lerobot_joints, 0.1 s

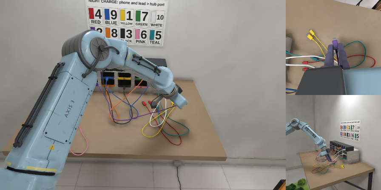R joints -11 54 -35 83 11 19 19, 742 -167 95, 47 -41 -78, -66 -75 0, 11. Torso joints 537. Camera 15 -242 609, 78 27 -56, 36 -93 5
{"j1.pos": -11.2, "j2.pos": 54.0, "j3.pos": -34.5, "j4.pos": 82.9, "j5.pos": 11.3, "j6.pos": 19.4, "j7.pos": 19.4, "grip.pos": 16, "t1.pos": 536.6}

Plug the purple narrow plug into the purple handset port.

{"j1.pos": -10.9, "j2.pos": 45.1, "j3.pos": -30.0, "j4.pos": 91.8, "j5.pos": 9.4, "j6.pos": 15.1, "j7.pos": 13.9, "grip.pos": 0, "t1.pos": 536.5}
